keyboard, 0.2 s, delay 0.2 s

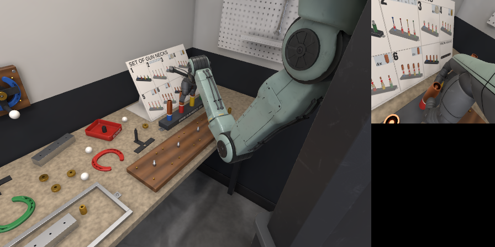R 10 537 978, -24 97 3, 16 0 99, 18, tips 22 30 128, 23 83 131, 8 52 89, -14 48 80. Base. Camera 644, 3 57 82, 100 -5 0

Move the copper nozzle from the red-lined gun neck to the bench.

> x4 thumb 0 4 0 index 0 -4 0
